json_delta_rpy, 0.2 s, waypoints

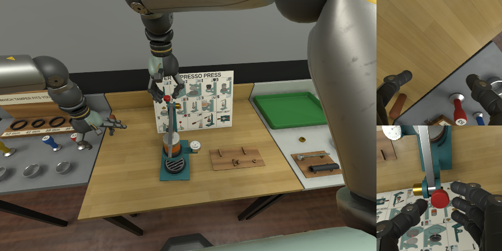R 580 11 318, 0 0 -100, 9 100 0, 33, tips 0 -25 144, 23 24 146, 0 25 146, -23 24 146. L 547 304 147, 3 1 -100, -64 77 -1, 74, tips 0 47 145, 23 -102 129, 0 -45 146, -23 -101 131. Base. Camera 135 -8 642, 66 -9 -74, -13 -99 0

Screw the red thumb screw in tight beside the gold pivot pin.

{"right": {"position": {"x": -1.3, "y": 1.9, "z": 0.2}, "rotation": {"roll": 0.0, "pitch": 0.1, "yaw": 18.4}, "grip": 0.25, "thumb": {"thumb_x": 0.0, "thumb_y": -0.6, "thumb_z": 0.5}, "index": {"index_x": 0.0, "index_y": -0.8, "index_z": 0.0}, "middle": {"middle_x": 0.0, "middle_y": -1.0, "middle_z": 0.0}, "ring": {"ring_x": 0.0, "ring_y": -0.3, "ring_z": 0.0}}, "left": {"position": {"x": -0.1, "y": 0.0, "z": 0.2}, "thumb": {"thumb_x": 0.0, "thumb_y": -0.2, "thumb_z": -0.3}, "index": {"index_x": 0.0, "index_y": -0.5, "index_z": -0.5}, "middle": {"middle_x": 0.0, "middle_y": -0.8, "middle_z": -0.1}, "ring": {"ring_x": 0.0, "ring_y": -2.3, "ring_z": -2.2}}}
